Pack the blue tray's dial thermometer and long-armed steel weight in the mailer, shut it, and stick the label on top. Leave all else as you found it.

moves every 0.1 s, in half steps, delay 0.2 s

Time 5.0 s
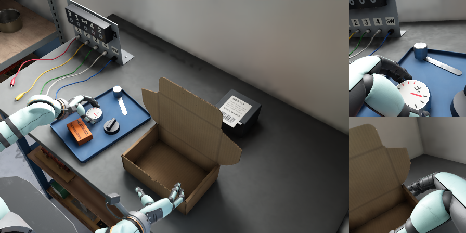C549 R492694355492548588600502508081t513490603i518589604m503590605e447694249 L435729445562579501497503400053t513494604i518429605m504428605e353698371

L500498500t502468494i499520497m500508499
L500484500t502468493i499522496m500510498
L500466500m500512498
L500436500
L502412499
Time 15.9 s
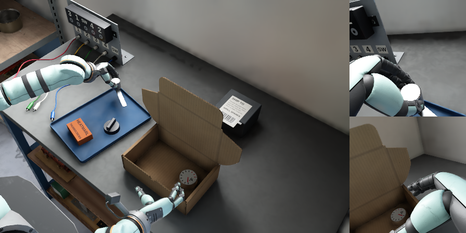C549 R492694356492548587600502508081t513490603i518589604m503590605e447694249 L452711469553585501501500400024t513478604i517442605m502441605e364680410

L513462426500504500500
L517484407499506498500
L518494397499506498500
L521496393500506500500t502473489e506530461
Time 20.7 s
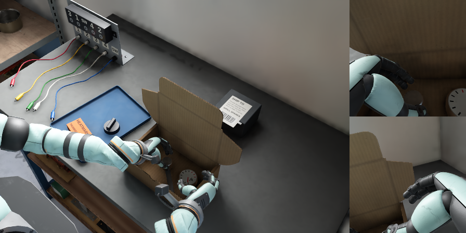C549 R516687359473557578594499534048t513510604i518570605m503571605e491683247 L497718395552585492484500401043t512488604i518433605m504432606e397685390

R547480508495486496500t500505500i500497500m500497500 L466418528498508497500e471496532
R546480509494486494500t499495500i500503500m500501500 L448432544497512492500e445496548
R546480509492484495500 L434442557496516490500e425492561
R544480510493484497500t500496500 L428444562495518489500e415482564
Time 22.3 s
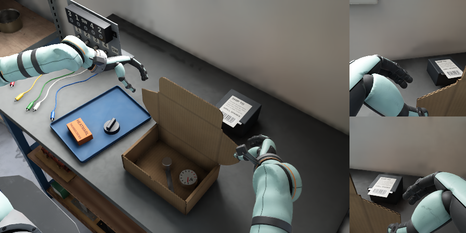C549 R545680375452571552573500568044t513511604i518567605m503568605e524654267 L476680433560571464448500414044t512489604i517432605m504432606e365667421

L499498498
hold
R498496501
hold
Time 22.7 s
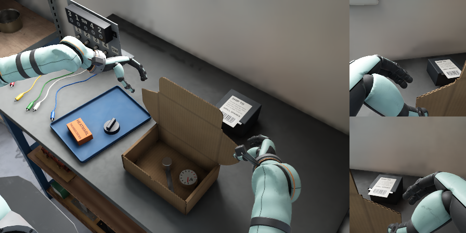C549 R545680375452571552573500568044t513511604i518567605m503568605e524655267 L476680432561571464448500414044t512489604i517432605m504432606e365667421

hold
hold
hold
R489514509t500505500i500495500m500495500 L512514493t500495500i500505500m500505500
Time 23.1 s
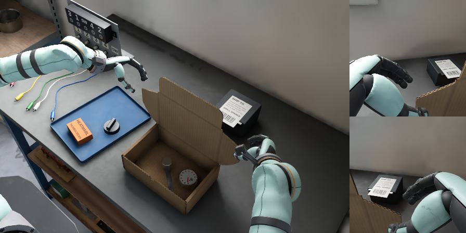C549 R545680375452571552573500568044t513511604i518567605m503568605e524654267 L476680432561571464448500414044t512489604i517432605m504432606e365667421

R481530519 L525528484
R480532522500502500500t500505500 L526530481t500495500i500505500m500505500
R481524519t500504500i500496500m500496500 L521526485t500495500i500505500m500506500
R486512511t500504500i500496500m500496500 L511514491t500496500i500505500m500506500
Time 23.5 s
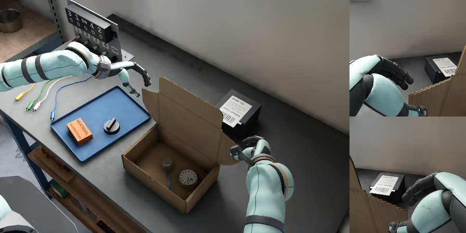C549 R543685379452571552574500568035t513515604i518563605m504563605e523658270 L480685430561571464448500414036t512485604i517437605m504437606e369670418

Rt500504500i500496500m500496500 Lt500496500i500505500m500506500
Rt500504500i500496500m500496500 Lt500496500i500505500m500506500
Rt500504500i500496500m500496500 Lt500496500i500505500m500506500
Rt500504500i500496500m500496500 Lt500496500i500505500m500506500
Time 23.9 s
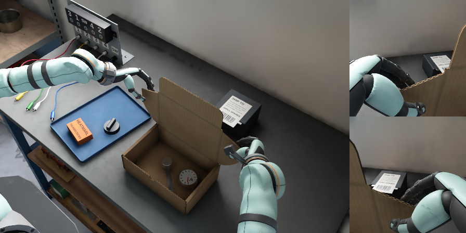C549 R541687380453571552574500567027t513519605i518559605m504559605e522659271 L482687429561571464448500414025t513481605i517443605m504444606e370672417

Rt500504500i500496500m500496500 Lt500495500i500505500m500506500
Rt500504500i500496500m500496500 Lt500495500i500505500m500506500
Rt500504500i500496500m500496500 Lt500495500i500506500m500506500
Rt500505500i500496500m500496500 Lt500495500i500506500m500506500
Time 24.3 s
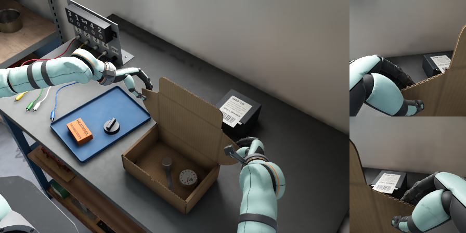C549 R541687380453571552574500567018t513524605i518554605m504554605e522659271 L482687429561571464448500414014t513476605i517448606m504451606e370672417

Rt500505500i500496500m500496500 Lt500495500i500506500m500506500
Rt499505500i500495500m500496500 Lt500495500i500506500
Rt499505500i500495500m500496500 Lt500495500i500505500m500503499
Rt500505500i500495500m500496500 Lt500498499i500502499
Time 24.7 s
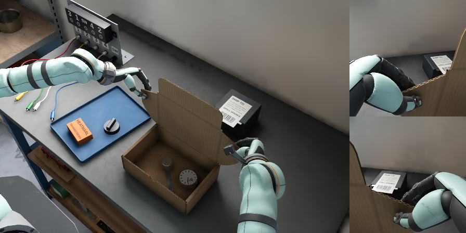C549 R541687380453571552574500567008t513529605i518549605m504550605e522659271 L482687429561571464448500414003t513471605i517455606m504457606e370672417

Rt500505500i500495500m500496500 Lt501492497i500505497m500504497
Rt500505500i500495500m500495500 Lt501486494i499508496m500507496
Rt500505498i500497498m500499499 Lt502482493i499510495m501508496
R494496494500506500500t501511495i499494497m500498498 L496496493500494500500i499509496
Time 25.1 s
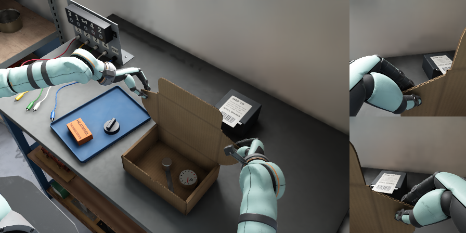C549 R541687380453571552574500567001t513532605i518545606m504546606e522659271 L482687429561571464448500414000t513469604i517458604m503457605e370672417

R489496490500518500500t502518492i499490495m500496497 L491498489500482500500t502484494
R485496488500528500500i499490495m500495497 L488498484500472500500
R483496487500532500500i499489495m500494497 L488496481500468500500
R481496488502532499500 L491496482500466500500
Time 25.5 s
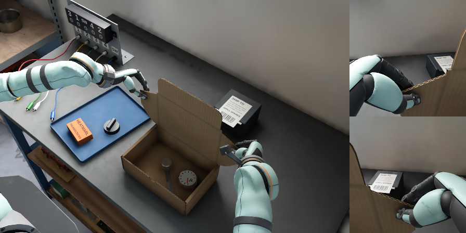C549 R540687379459571557581500558000t512534604i518544605m503547605e521661268 L481687427564571471459500409000t513469604i516459604m505457606e371676413

R482496490502532499500m501493497 L494498483500466500500
R481496493500532500500 L495498480500468500500
R478496495500534500500 L496498479500468500500e530528458
R476496496501534502500 L500498477499468498500t504485494m499510494e536524456
